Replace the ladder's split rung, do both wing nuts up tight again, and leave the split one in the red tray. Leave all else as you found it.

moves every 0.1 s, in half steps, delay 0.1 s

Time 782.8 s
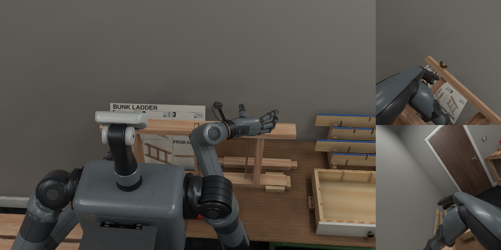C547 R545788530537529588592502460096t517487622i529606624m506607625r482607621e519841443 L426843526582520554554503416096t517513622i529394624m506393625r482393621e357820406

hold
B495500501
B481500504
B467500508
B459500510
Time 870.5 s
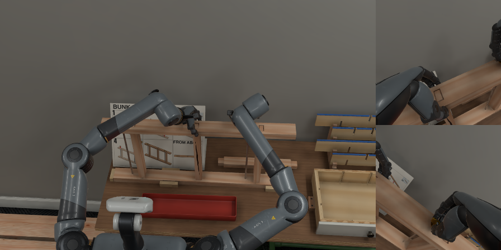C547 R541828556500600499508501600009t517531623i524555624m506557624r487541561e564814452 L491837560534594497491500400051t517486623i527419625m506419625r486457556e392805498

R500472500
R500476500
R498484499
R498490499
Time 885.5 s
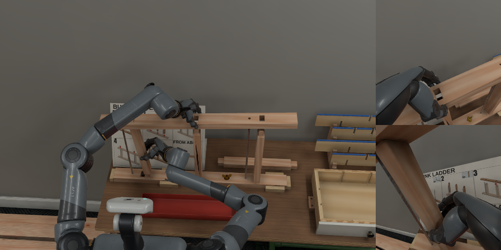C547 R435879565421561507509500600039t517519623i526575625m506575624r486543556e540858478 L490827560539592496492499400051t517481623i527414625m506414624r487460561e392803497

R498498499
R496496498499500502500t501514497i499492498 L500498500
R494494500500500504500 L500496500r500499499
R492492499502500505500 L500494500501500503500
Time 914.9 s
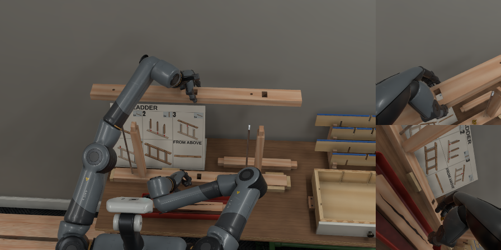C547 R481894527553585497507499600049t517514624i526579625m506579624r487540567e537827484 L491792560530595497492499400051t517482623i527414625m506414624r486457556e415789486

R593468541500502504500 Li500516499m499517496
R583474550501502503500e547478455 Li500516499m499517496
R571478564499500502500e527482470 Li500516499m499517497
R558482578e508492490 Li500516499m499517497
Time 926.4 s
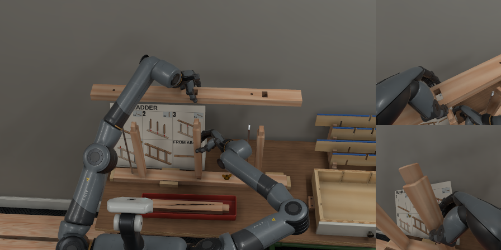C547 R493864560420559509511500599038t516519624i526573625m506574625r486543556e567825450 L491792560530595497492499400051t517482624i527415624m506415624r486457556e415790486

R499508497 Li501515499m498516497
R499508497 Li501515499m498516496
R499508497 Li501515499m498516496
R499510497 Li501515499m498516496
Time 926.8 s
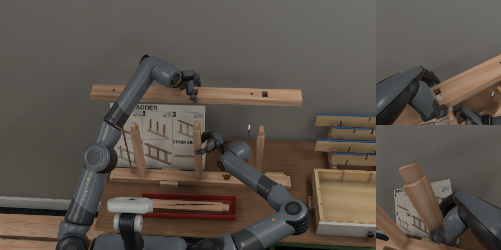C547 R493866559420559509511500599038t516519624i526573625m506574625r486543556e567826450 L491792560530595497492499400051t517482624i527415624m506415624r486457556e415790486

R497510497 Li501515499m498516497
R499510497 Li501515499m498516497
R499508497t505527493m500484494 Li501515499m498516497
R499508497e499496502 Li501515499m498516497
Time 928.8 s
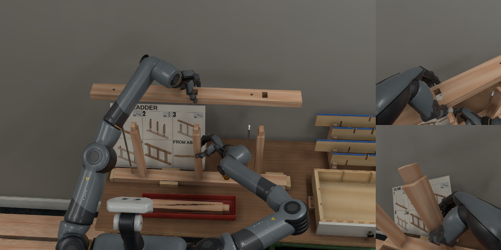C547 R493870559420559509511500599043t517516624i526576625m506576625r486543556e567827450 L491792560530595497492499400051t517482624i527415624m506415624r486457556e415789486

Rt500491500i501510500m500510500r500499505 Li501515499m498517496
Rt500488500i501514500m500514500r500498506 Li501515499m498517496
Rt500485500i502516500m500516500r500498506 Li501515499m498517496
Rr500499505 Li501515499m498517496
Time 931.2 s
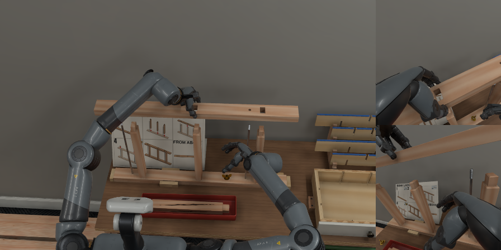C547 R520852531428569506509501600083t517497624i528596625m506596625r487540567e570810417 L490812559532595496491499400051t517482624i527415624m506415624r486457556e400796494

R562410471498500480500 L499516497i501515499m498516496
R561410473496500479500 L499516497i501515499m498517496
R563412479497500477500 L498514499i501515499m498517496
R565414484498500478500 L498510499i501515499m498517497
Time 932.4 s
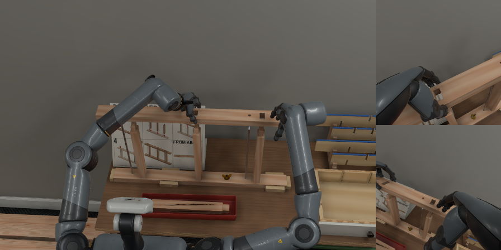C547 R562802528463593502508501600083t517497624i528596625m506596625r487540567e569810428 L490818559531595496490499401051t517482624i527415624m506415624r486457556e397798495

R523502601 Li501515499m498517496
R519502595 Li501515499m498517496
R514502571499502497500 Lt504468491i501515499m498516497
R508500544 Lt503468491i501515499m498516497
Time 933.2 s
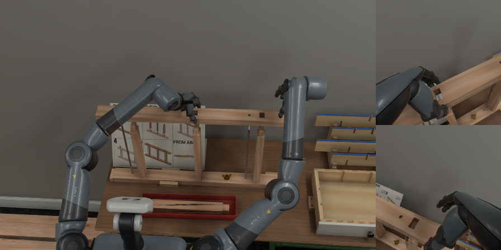C547 R568802553464593501509502600083t517497624i528596625m506596625r487540567e557809460 L490818559531595496490499401051t517482624i527415624m506415624r486457556e397798495

Li501515499m498516497
Li501515499m498516497
Li501515499m498516496
R496498498 Li501515499m498516496
Li501515499m498516497
Li501515499m498516497
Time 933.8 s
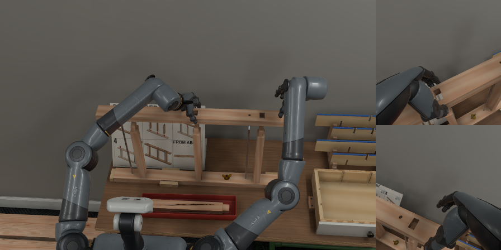C547 R568802553464593502509502600083t517497624i528596625m506596625r487540567e558809460 L490818559531595496490499401051t517482624i527415624m506415624r486457556e397798495

Li501515499m498516497
Li501515499m498516497
R499502497 Li501515499m498516497
R499506497 Li501515499m498516497
R500516496502498501500 Li501515499m498516497
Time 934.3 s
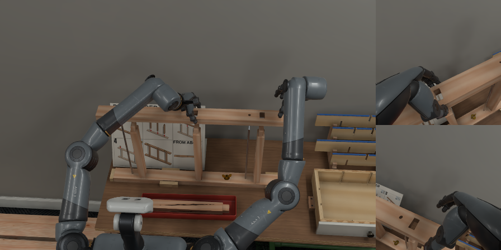C547 R568803553464593502509502600083t517497624i528596625m506596625r487540567e558809460 L490818559531595496490499401051t517482624i527415624m506415624r486457556e397798495

R498526495 Li501515499m498516497
R498536495 Li501515499m498516497
R498538495502500501500 Li501515499m498516497
R498538495 Li501515499m498516497
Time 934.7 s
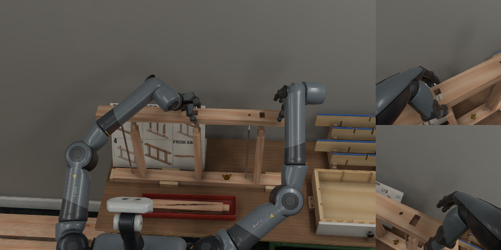C547 R568808553464593502508501600083t517497624i528596625m506596625r487540567e561813456 L490818559531595496490499401051t517482624i527415624m506415624r486457556e397798495

R498536495 Li501515499m498516497
R498530495e512506477 Li501515499m498516497
R498520495502498501500 Li501515499m498516497
R500510496 Li501515499m498516497
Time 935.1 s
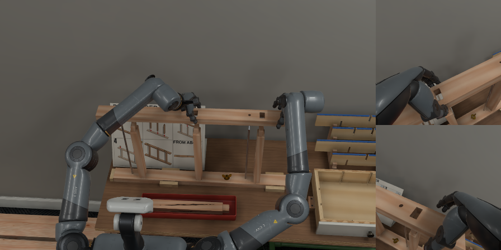C547 R567817552464593502508500600083t517497624i528596625m506596625r487540567e565816451 L490818559531595496490499401051t517482624i527415624m506415624r486457556e397798495

Li501515499m498516497
Li501515499m498516497
Li501515499m498516497
Li501515499m498516497
Rt500505500i500495500m500496500 Li501515499m498516497
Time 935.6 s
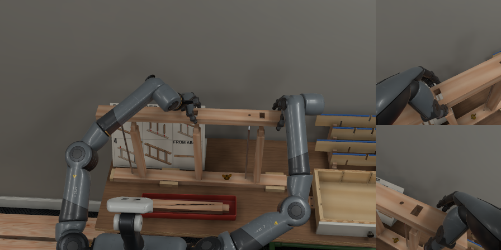C547 R567818552464593503507500600083t517497624i528596625m506596625r487540567e566817449 L490818559531595496490499401051t517482624i527415624m506415624r486457556e397798495

Rt500511500i499490500m500490500 Li501515499m498516497
Rt500511500i499489500m500489500 Li501515499m498516497
Rt500510500i499489500m500489500 Li501515499m498516497
Rt500510500i499489500m500488500 Lt503468491i501515499m498516497
Rt500509500i500496500m500495500 Li501515499m498516497
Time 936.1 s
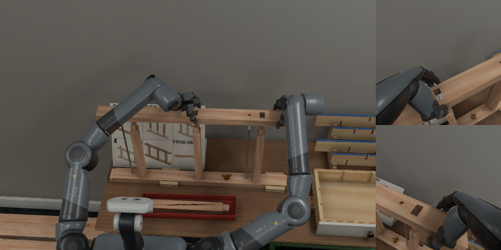C547 R567818552464593503507500600060t517508624i527584625m506585625r487540567e566817449 L490818559531595496490499401051t517482624i527415624m506415624r486457556e397798495

Rt500498500i500500499 Li501515499m498517496
Rt501511499i500495499m500495498r500500499 Li501515499m498517496
Rt502523497i499488499m500488497r500500497 Li501515499m498517496
Rt502533493i499484498m500484495 Li501515499m498517497
Rr500500497 Li501515499m498517497
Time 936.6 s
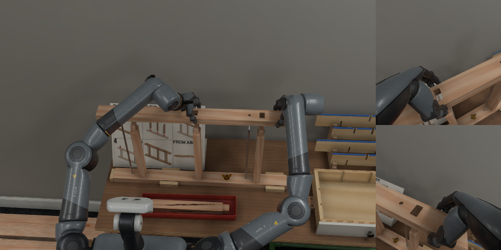C547 R567818552464593503507500600052t517512624i527580625m506580625r487540565e566817449 L490818559531595496490499401051t517482624i527415624m506415624r486457556e397798495

Rt503534492i499482497m500482495r500500497 Li501515499m498517497
Rr500500497 Li501515499m498517496
Rr500500497 Li501515499m498517496
Rt503532492r500500497 Li501515499m498517496
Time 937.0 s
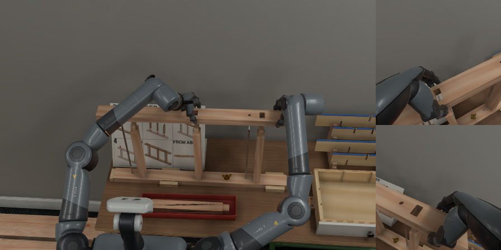C547 R567818552464593503507500600051t517512624i527580625m506580625r487541561e566817449 L490818559531595496490499401051t517482624i527415624m506415624r486457556e397798495

Rt503531494i499483498m500483496 Li501515499m498517496
Rt502529494i499484497m500484496r500501498 Li501515499m498516496
R500502500t502528495i499485498m500485497r500501498 L499498497t504468491i501515499m498516496
R500506500t502526496i499486498m500486497 L501502498i501515499m498516497
R500510500t502524496i499487498m500487497r500501499 L500506500i501515499m498516497
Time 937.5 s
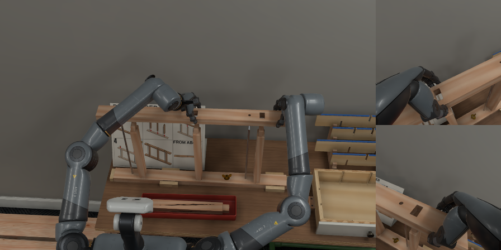C547 R567818552464593503507500600051t516512624i527579625m506579625r487541558e566817449 L490818559531595496490499401051t517482624i527415624m506415624r486457556e397798495

R500510500t502524496i499488498 L500506500i501515499m498516497
R500510500 L500506500499498502500i501515499m498516497
R501508498497500501500t502527495i499487498m500486496r500501500 L501506498i501515499m498516496
R503508499t503529494i499485498m500485496 L501506498i501515499m498517496
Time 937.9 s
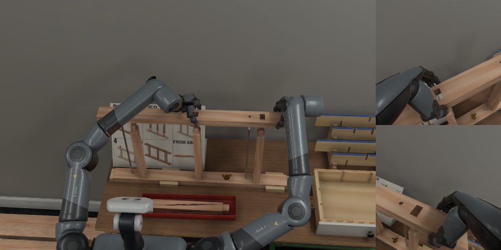C547 R567821553464593503507500600051t516512624i527579624m506579625r487542557e566817449 L490821559531595496491499400051t517482624i527415624m506415624r486457556e397799496

R502510501t503530494 L500506500i501515499m498517496
R500510500500498500500 L498506499i501515499m498517496
R499510497 L499506497i501515499m498517496
R499510497 L499504497i501515499m498517496
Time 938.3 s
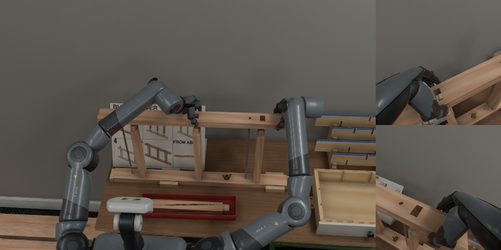C547 R568823553463593502507501600051t516512624i526579625m506579625r486543557e566818449 L491823559531595496491498400051t517482624i527415624m506415624r486457556e397800496

R499508497 L499504497i501515499m498517496
R499508497 L498506499i501515499m498517496
R499510497 L498506499i501515499m498517496
R498510499t502529495 L496506498i501515499m498517496
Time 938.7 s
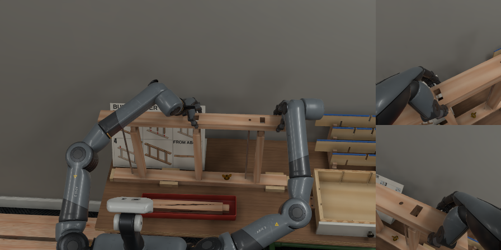C547 R568825553463593502507501600051t517512624i527579625m506579625r486543557e567819448 L491825559531595496491498400051t517482624i527415624m506415624r486457556e396801496

R499510497 L497506497i501515499m498517496
R499510497 L498506499i501515499m498517496
R501510498 L498506499i501515499m498517496
R501508498t502528495i499486498m500486497 L499506497i501515499m498517496
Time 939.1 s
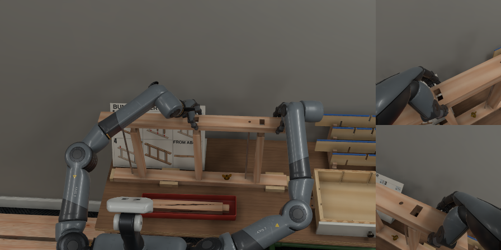C547 R568828553463593502507501600051t517512624i526579625m506579625r486543557e567820447 L491828559531595496491499400051t517482624i527415624m506415624r486457556e396802497

R499508497 L499506497i501515499m498517496
R499510497 L498506499i501515499m498516497
R499510497 L498506499i501515499m498517496
R501510498 L499506497i501515499m498517496
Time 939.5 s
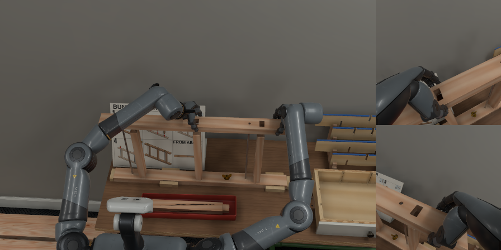C547 R568831553463593502507501600051t517512624i526579625m506579625r486543557e568820446 L491830559531595496491499400051t517482624i527415624m506415624r486457556e395802497

R501510498 L499506497i501515499m498517496
R499510497 L498506499i501515499m498517496
R499508497 L498506499i501515499m498516497
R499508497 L496506498i502515499m498516497
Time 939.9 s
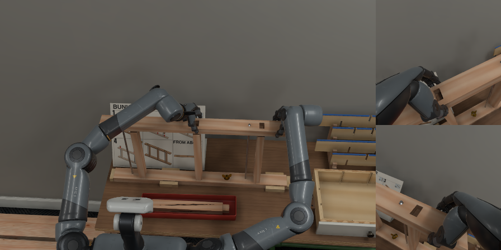C547 R568833553463593502507501600051t517512624i526579625m506579625r486543557e568821446 L491833559531595496491499400051t517482624i527415624m506415624r486457556e395803498

R499510497 L496506498i502515499m498517496
R501510498 L498506499i502515499m498517496
R501510498 L499506497i502515499m498517496
R501508498 L499506497i502515499m498517496
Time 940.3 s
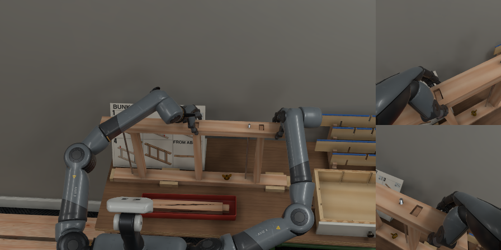C547 R568835553463593502507501600051t517512624i526579625m506579625r486543557e569822445 L491835559531595496491499400051t517482624i527415624m506415624r486457556e394804498

R499506497 L498502499i502515499m498517496
L498500499i502515499m498516497
L498500499i502515499m498516497
Li502515499m498517497
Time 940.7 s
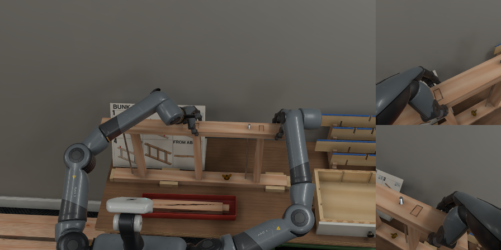C547 R568836553463593502507500600051t517512624i526579625m506579625r486543557e569822444 L491836559531595496491499400051t517482624i527415624m506415624r486457556e394805498

Li502515499m498517496
R500500500500500500500 Li502515499m498517496
Li502515499m498517496
Lt504468491i502515499m498517497
Li502515499m498516497
Li502515499m498516497
Li502515499m498517497
Li502515499m498517497
Li502515499m498517496
Rt502527495i499487498 Li502515499m498517496
Rt501513499i500494500m500493499 Li502515499m498517496
Rt500499500i500501500m500500501 Li502515499m498516497
Rm500501500 Li502515499m498516497
Rt500499500i500501500m500502500 Li502515499m498517497
Rt500499500i500502500m500502499 Li502515499m498517497
Rt500497500i500503500m500503500 Li502515499m498517497
Rt500492500i501509500m500508500r500498504 Li502515499m498517496
Rt500494500i501507500m500507500r500497506 Li502515499m498517496
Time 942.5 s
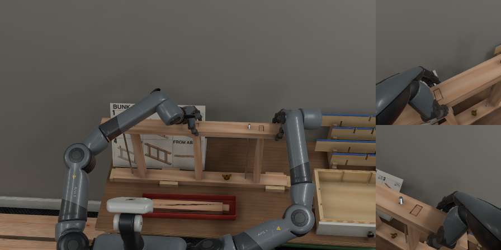C547 R568837553463593502507500600058t517508624i527583625m506583625r486543557e569822444 L491836559531595496491499400051t517482624i527415624m506415624r486457556e394805498

Rt500497500r500498507 Li502515499m498517496
Rr500499506 Li502515499m498516497
Rr500500504 Li502515499m498516497
Rt500501500 Li502515499m498516497
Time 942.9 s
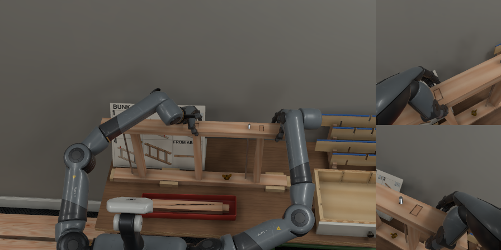C547 R568837553463593502507500600070t517503624i527590625m506589625r487540564e569822444 L491836559531595496491499400051t517482624i527415624m506415624r486457556e394805498

Li502515499m498517497
Li502515499m498517497
R501488498 Li502515500m498517497
R501470498 Li502515499m498517496
R496454498 Li502515499m498517496
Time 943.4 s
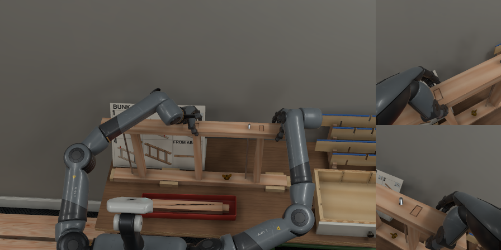C547 R568835553463593502507500600069t517504624i527590625m506590625r487540566e569822444 L491836559531595496491499400051t517482624i527414625m506415624r486457556e394805498

R493446495498500499500 Li502515499m497517497
R482450482499500497500 Li502515499m497517497
R464464461500500496500 Li502515499m497517497
R448478442499500491500 Li502515499m497516497
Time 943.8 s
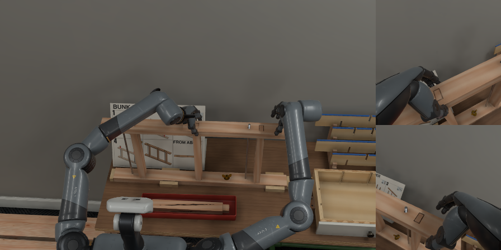C547 R565825550464593502507501600069t517504624i527590625m506590625r487540566e568819446 L491836559531595496491499400051t517482624i527415625m506415624r486457556e394805498

R435486427499500491500 Li502515499m497517497
R426492422499500491500 Li502515499m497517497
R426492422499500491500 Li502515499m497517497
R430504430498500490500 Li502515499m497517497
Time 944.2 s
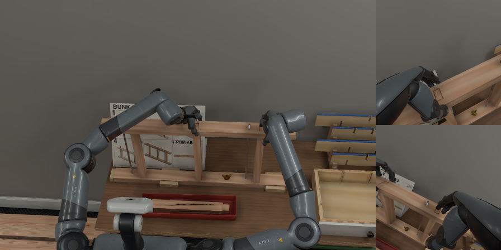C547 R551822534472596502507500600069t517504624i527590625m506590625r487540566e570814429 L491836559531595496491499400051t517482624i527415625m506415624r486457556e394805498

R432522444498500490500 Li502515499m497517497
R438548466498500490500 Li502515499m497517496
R447574487498500488500 Li502515499m497517496
R452590500498498488500 Li502515499m497517497
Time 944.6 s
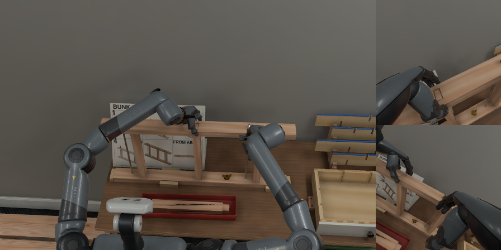C547 R538830524480598501508501600069t517504624i527590625m506590625r487540566e568807414 L490836559531595496491499400051t517482624i527415625m506415624r486457556e394805498

R453596504498498488500 Li502515499m497517497
R452596506498500488500 Li502515499m497517497
R452596506499500487500 Li502515499m497517497
R452596506499498487500 Li502515499m497517497
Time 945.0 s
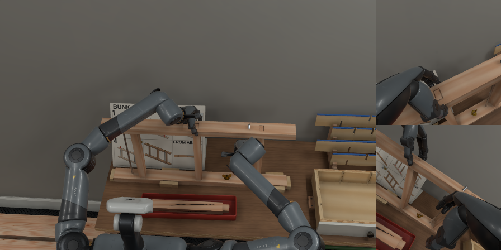C547 R528851524489599500508501600069t517504624i527590625m506590625r487540566e569808416 L491836559531595496491499400051t517482624i527415625m506415624r486457556e394805498

R453598504499498487500 Li502515499m497517497
R460596512500500489500e513554553 Li502515499m497517497
R471594523499500491500e508560560 Li502515499m497517497
R483592536 Li502515499m497517496
